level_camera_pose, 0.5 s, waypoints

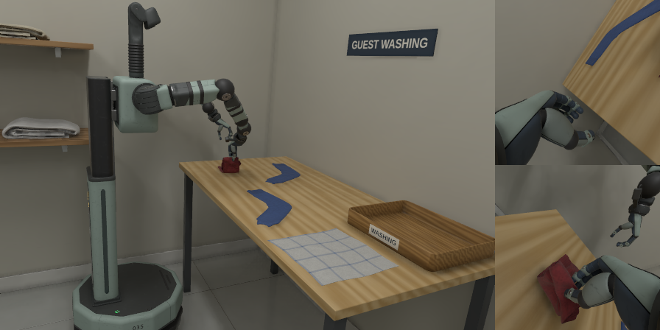R -51 470 1874, -1 100 1, -40 -1 92, 6, tips 12 28 104, 17 48 106, 3 46 105, -11 42 103. L -109 420 2156, 1 100 0, -97 1 -23, 33, tips 13 -17 104, 18 -62 105, 3 -62 105, -10 -62 102. Base. Camera 548, 2 26 97, 100 -6 0
R487617719499600501460499592006t500500500i500500500m500500500r500500500 L473605789501600500403501477033t500500500i500500500m500500500r500500500 B500500500

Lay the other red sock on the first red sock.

R478625738499600499453500588000t504525490i499483493m501493497r500497499 Li500500499m499500500
